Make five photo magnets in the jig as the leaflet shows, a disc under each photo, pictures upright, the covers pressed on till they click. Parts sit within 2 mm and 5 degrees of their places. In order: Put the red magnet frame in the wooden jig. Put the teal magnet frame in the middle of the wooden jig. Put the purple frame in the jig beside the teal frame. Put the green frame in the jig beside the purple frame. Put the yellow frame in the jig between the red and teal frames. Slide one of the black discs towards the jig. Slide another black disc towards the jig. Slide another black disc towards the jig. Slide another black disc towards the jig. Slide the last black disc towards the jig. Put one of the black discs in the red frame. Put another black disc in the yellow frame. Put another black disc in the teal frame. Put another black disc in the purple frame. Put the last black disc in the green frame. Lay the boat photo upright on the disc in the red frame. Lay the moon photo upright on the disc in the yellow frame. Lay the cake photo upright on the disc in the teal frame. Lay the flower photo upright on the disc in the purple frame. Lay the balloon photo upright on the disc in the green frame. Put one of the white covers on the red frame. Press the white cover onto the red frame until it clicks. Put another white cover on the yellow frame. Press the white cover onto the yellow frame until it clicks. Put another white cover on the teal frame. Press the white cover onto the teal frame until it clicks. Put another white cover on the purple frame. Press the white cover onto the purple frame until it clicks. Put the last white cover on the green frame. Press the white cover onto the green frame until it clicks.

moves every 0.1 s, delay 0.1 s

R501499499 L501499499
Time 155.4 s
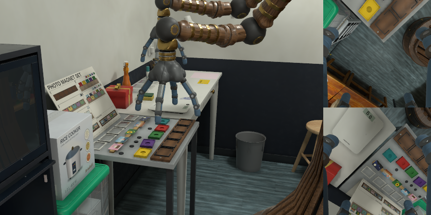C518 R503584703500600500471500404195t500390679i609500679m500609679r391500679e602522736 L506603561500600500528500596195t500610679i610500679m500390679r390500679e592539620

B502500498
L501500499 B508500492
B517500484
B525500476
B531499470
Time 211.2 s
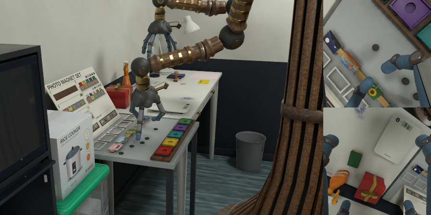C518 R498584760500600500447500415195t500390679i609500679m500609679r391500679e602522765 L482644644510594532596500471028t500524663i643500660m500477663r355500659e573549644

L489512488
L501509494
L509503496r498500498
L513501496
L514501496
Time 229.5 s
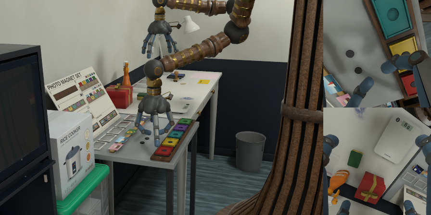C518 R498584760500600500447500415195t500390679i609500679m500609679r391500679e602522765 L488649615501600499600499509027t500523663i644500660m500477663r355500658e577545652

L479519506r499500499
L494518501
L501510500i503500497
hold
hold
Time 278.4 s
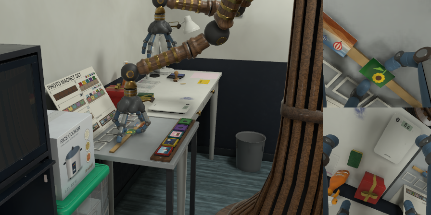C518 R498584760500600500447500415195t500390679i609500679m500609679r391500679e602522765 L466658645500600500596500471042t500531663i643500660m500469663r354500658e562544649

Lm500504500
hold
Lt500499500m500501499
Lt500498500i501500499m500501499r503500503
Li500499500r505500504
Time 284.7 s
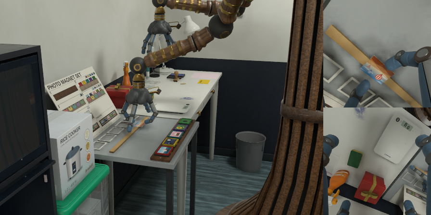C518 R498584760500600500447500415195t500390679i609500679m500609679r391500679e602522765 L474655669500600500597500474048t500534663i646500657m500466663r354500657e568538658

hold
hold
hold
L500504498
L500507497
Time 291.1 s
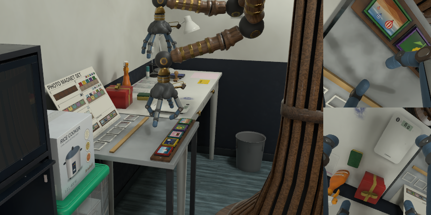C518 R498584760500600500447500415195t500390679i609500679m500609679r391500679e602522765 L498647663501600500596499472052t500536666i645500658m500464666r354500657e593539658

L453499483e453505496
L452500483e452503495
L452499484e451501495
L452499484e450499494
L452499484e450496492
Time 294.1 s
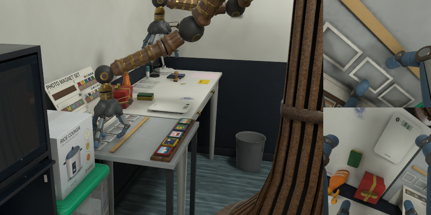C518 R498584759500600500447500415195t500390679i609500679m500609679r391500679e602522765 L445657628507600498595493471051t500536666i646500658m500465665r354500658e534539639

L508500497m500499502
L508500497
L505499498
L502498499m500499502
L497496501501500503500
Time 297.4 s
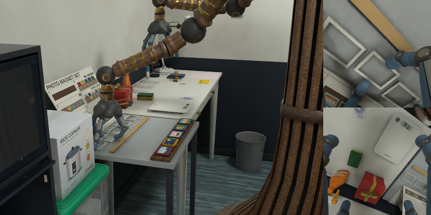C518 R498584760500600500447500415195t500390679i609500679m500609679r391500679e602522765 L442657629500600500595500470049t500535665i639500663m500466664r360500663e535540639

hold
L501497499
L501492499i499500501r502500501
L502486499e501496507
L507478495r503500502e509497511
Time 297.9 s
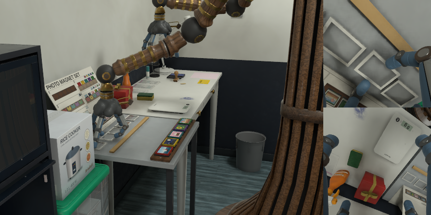C518 R498584760500600500447500415195t500390679i609500679m500609679r391500679e602522765 L442654629500600501596500470049t500535665i636500666m500466664r362500664e537540641

L515473490e518500512
L528480480e527507508
L539491473e534513503
L544498468e536515498
L544500468e535514496
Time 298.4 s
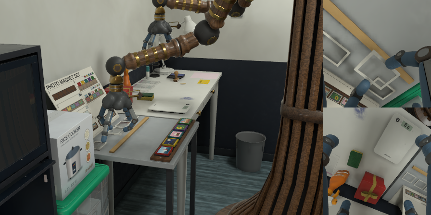C518 R498584760500600500447500415195t500390679i609500679m500609679r391500679e602522765 L458646618499600501595501470049t500535665i635500666m500466664r364500665e555545645

L544501468e534512495
L544501468e532510495
L544500468e530507496
L544501469e528505498
L544501469e525503500
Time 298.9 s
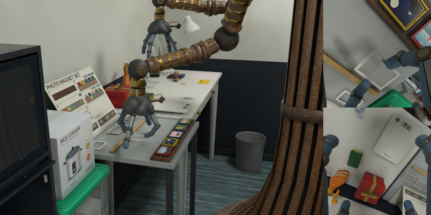C518 R498584760500600500447500415195t500390679i609500679m500609679r391500679e602522765 L482646601499600501595501470049t500535665i635500666m500466664r364500665e574550643

L544501469
L543501470
L539503472
L527507480499500499500
L515510488
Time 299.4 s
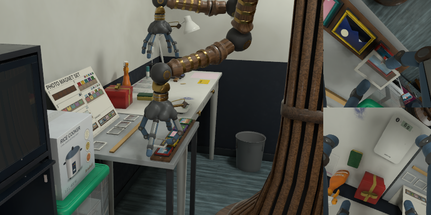C518 R498584760500600500447500415195t500390679i609500679m500609679r391500679e602522765 L502647587499600500595501470049t500535665i635500666m500466664r364500665e585550644

L507509495
L502506498m500502498r501500501
hold
hold
hold
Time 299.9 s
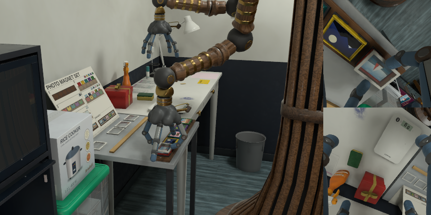C518 R498584760500600500447500415195t500390679i609500679m500609679r391500679e602522765 L504650586500600500595500470049t500536665i635500666m500466663r365500666e585551644

L500503500
L499506501500499500500
L499506501
L500503500
L501501499
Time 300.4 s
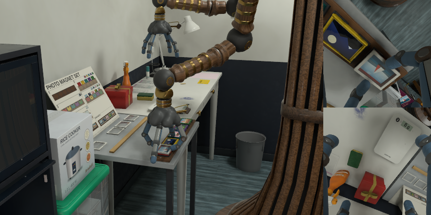C518 R498584760500600500447500415195t500390679i609500679m500609679r391500679e602522765 L503652587500600500596500471049t500536665i635500666m500466663r365500666e585551644

Lt500498499
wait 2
Lt500499499m500501499
Lt500501500m500501500
Lt500501501m500499501
Lm500498503
Lt500501501i503500498r497500498
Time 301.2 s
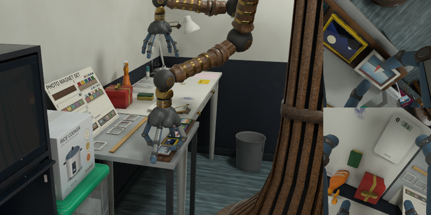C518 R498584760500600500447500415195t500390679i609500679m500609679r391500679e602522765 L503652587500600500596500471051t500536666i635500666m500466664r365500666e585551644

Li506500495m500498502r493500495
L500499499i507500494m500499501r492500494
L500496499r494500495
L501495499r496500497
L501496499
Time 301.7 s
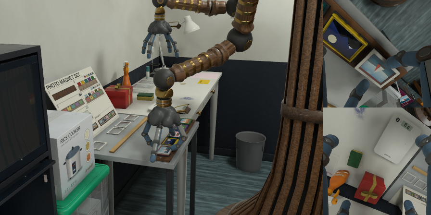C518 R498584760500600500447500415195t500390679i609500679m500609679r391500679e602522765 L503651587500600500596500471054t500537666i639500664m500464667r356500660e585550644

L501497499r498500498
Li505500496
Lr498500498
L500500499i505500496r497500497
Li504500496
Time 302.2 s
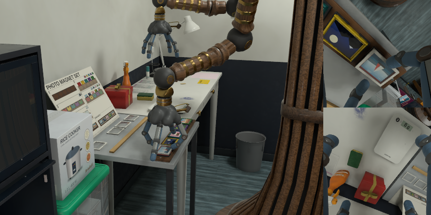C518 R498584760500600500447500415195t500390679i609500679m500609679r391500679e602522765 L503651587500600500596500471054t500537666i643500660m500464667r357500660e585550644

hold
Lt500498498m500503496r497500497
Lt500494496m500505496
Lt500495497
Lm500503499r497500497
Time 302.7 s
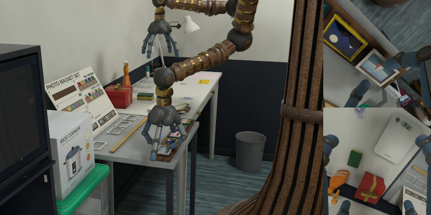C518 R498584760500600500447500415195t500390679i609500679m500609679r391500679e602522765 L503651587500600500596500471045t500532663i646500658m500468663r357500661e585550644

Lm500502500
Lt500499500
Lt500502501m500502499
Lt500501500i496500504m500503499r499500499
Lt500498499i501500500m499500500r496500496
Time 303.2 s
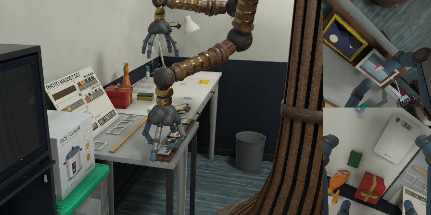C518 R498584760500600500447500415195t500390679i609500679m500609679r391500679e602522765 L503651587500600500596500471042t500533664i645500658m500470662r358500661e585550644

Lm500499500
Lt500498500m500499501r495500496
L501503499
L502507498r495500496
L502508498r498500498
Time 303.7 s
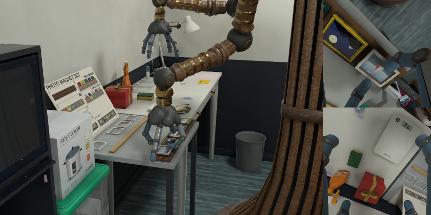C518 R498584760500600500447500415195t500390679i609500679m500609679r391500679e602522765 L504652587500600500596500471040t500530663i645500659m500470663r354500658e585551644

L501508499
L501509499r499500499
L501512499
L501515500t500501501i501500499m500500501r498500498
L500516500t500500501i499500501m500502501r501500500
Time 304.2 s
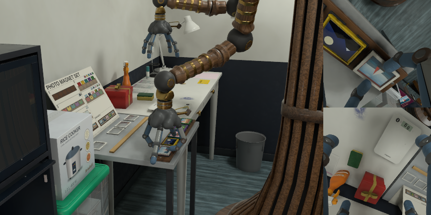C518 R498584760500600500447500415195t500390679i609500679m500609679r391500679e602522764 L504654586500600499596500471041t500530660i645500659m500469660r356500659e585551643

L501516500i497500502r502500502
Li497500503r502500501
hold
Li494500505r500500499
L501514500i497500503m500501503r495500496
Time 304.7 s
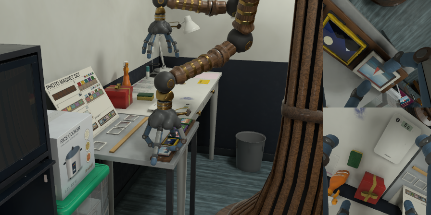C518 R498584760500600500447500415195t500390679i609500679m500609679r391500679e602522764 L504654586500600499596500471041t500531659i643500661m500470659r364500666e584551643

L501507500t500500504i499500501m500500504r495500496
L500498501t500502505i502500498m500497506r492500494
L492486510t500505506i504500497m500494506r494500495
L484477521500500499500t500506504m500493505r495500495
L476481530t500503502m500496502r497500497
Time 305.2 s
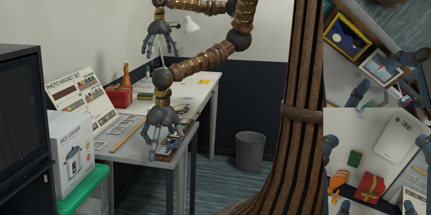C518 R497584760500600500447500415195t500390679i609500679m500609679r391500679e602522765 L500649591501600500596499471050t500535665i644500659m500465665r356500659e584550645

L470492537500500499500i502500498
L467499541500500499500
L467500540
L467500540500500500500
L467499540500500500500
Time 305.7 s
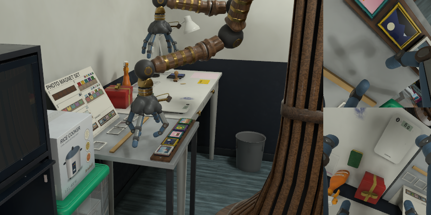C518 R498584760500600500447500415195t500390679i609500679m500609679r391500679e602522765 L482647613503600499596497471052t500536666i646500657m500464666r354500658e574547648

L467499540500500500500
L467499540500500500500
L467499540501500500500
L467499540501500500500e464485507
L467500540500500500500e461483506
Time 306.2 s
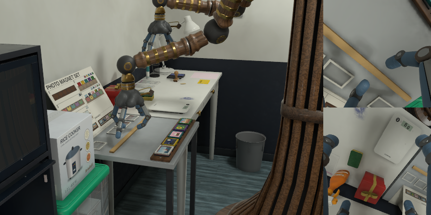C518 R498584760500600500447500415195t500390679i609500679m500609679r391500679e602522765 L464647635506600498596494472052t500536666i646500657m500464666r354500658e557541652

L468502539e460484502
L475512531501500500500
L483522521
L491522510
L499516502501500501500
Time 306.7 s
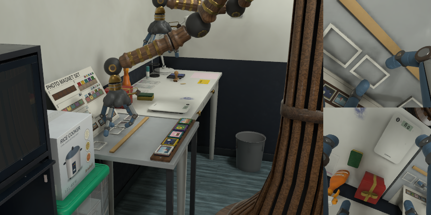C518 R498584760500600500447500415195t500390679i609500679m500609679r391500679e602522765 L451654650507600498596492472052t500536666i646500657m500464666r354500658e539536648

L504508498
L507502498
L508501498
L507500497
L505499498m500500501
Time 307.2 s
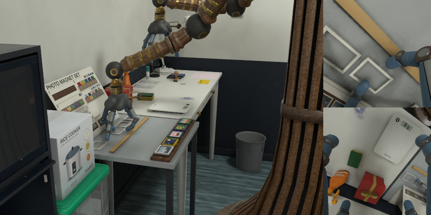C518 R498584760500600500447500415195t500390679i609500679m500609679r391500679e602522765 L454657650506600499596494472052t500536666i646500657m500464666r354500658e542538648

L501497498
L496495500501500503500
L492494501502500507500
L492496502
L493499501
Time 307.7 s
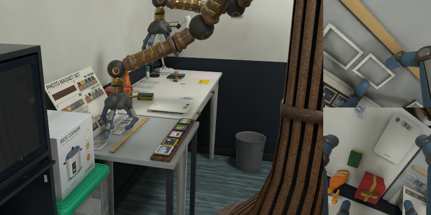C518 R498584760500600500447500415195t500390679i609500679m500609679r391500679e602522765 L451655650500600500596500472052t500536666i646500657m500464667r354500658e545538649

L495500501
hold
hold
hold
L501499498500501501500
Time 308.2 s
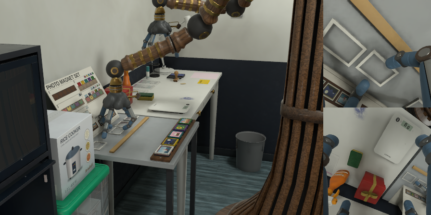C518 R498584760500600500447500415195t500390679i609500679m500609679r391500679e602522765 L449655651500600500596500472052t500536666i646500657m500464667r354500658e543538649

L500500498
L500504498
L500506499e489497496
L500506499e490497497
L500503499
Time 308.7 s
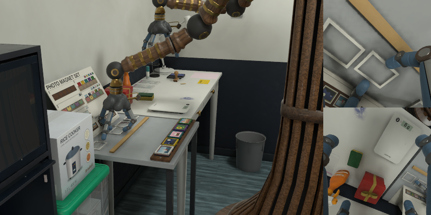C518 R498584760500600500447500415195t500390679i609500679m500609679r391500679e602522765 L449657651500600500596500471052t500536666i646500657m500464667r354500658e542537648

L501501498
hold
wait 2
L501499499t500495497m500505496
hold
Lt500497498m500500499
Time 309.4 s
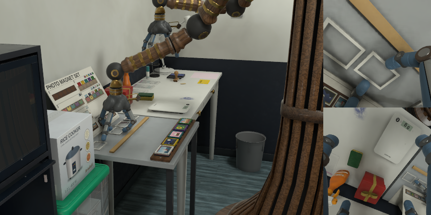C518 R498584760500600500447500415195t500390679i609500679m500609679r391500679e602522765 L449658650500600500596500471049t500534664i646500657m500465665r354500658e542538648

Lt500501500i497500502m500501500r502500502
Lt500501501i494500505m500502500r506500505
Li494500505m500503499r507500506
L501498499t500499500i495500504r506500505
Lt500499499i495500504r505500504
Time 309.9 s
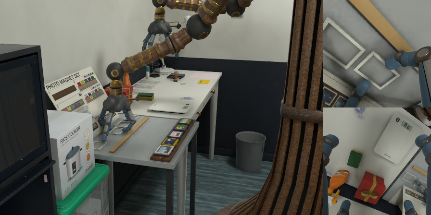C518 R498584760500600500447500415195t500390679i609500679m500609679r391500679e602522765 L449658650500600500596500471049t500535665i640500663m500466665r361500663e542538648

hold
Li497500502
L501498499r502500501
L501496499i499500501
L501492499
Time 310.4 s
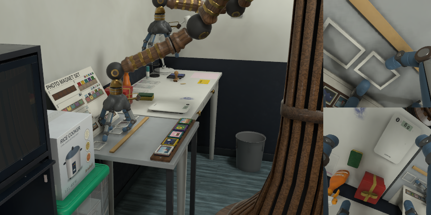C518 R498584760500600500447500415195t500390679i609500679m500609679r391500679e602522765 L449657650499600500596501471049t500535665i636500666m500466665r365500666e542538648

L502486498
L507478495
L514474490
L527481481e529505509
L538491472e536509504
